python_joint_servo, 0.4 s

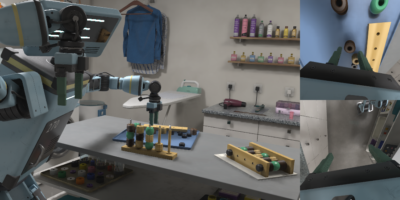R joints 40 122 19 118 134 -100 34, 308 -379 1193, 0 0 -100, 0 100 0, 110. L joints 105 87 -81 81 90 -87 -23, 416 640 909, 0 -1 -100, 30 95 -1, 50. Torso joints 406. Base. Camera 644 -1252 1338, -13 98 -15, 99 14 4
right.servo_j([0.699, 2.137, 0.326, 2.059, 2.345, -1.753, 0.590])
right.gripper.move(0.110)
left.servo_j([1.828, 1.511, -1.407, 1.416, 1.572, -1.523, -0.403])
left.gripper.move(0.050)
torso.move(0.406)
base.move(0.000, 0.000, 0.000)

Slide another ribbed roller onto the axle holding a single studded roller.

left.servo_j([1.798, 1.513, -1.421, 1.421, 1.577, -1.479, -0.400])
